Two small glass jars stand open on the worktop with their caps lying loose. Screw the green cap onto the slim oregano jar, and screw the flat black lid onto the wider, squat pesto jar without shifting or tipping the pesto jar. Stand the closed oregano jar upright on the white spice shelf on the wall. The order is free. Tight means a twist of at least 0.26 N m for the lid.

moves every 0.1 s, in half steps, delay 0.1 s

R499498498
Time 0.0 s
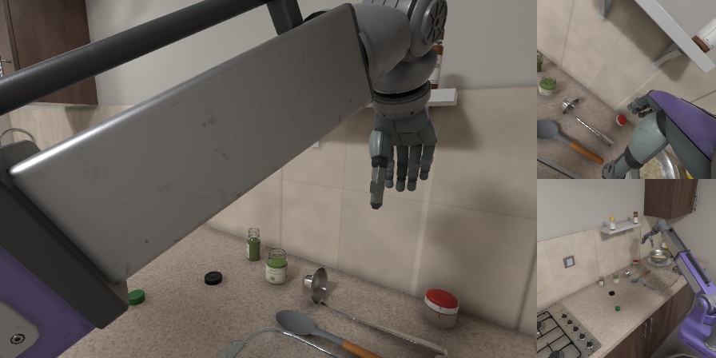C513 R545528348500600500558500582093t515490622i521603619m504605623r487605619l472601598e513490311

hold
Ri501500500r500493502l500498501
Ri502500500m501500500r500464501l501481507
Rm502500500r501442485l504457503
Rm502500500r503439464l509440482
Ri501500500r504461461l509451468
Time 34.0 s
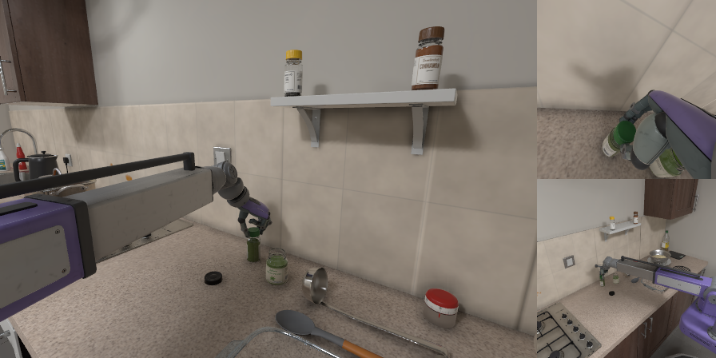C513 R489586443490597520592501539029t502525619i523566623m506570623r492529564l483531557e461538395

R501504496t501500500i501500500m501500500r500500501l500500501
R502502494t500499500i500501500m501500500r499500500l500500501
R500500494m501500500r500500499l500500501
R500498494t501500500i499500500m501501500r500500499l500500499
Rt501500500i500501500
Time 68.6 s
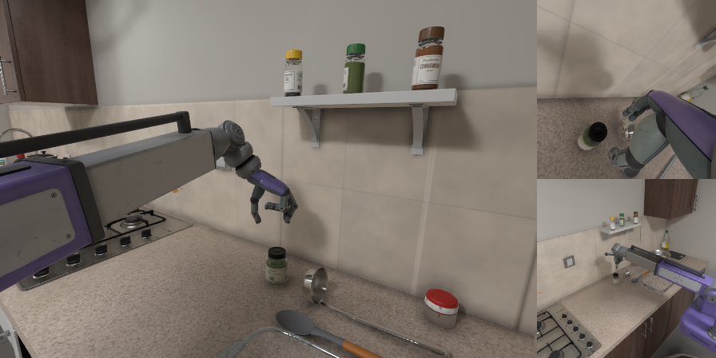C513 R503563409500600500599500513058t515511622i524584623m506584623r492531578l482533570e466516379

hold
R501498496
hold
hold
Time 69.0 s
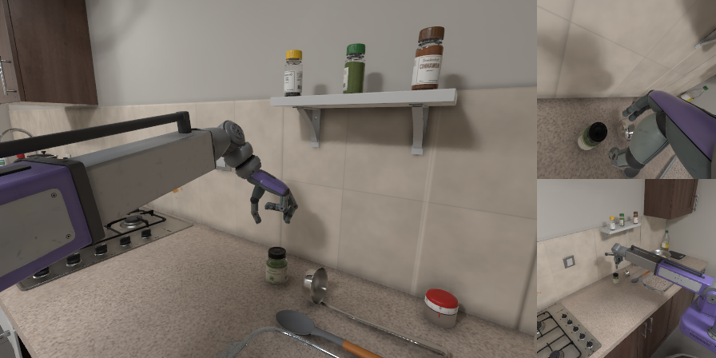C513 R503563409500600500599500513058t515511622i524584623m506584623r492531578l482533570e466516379

done
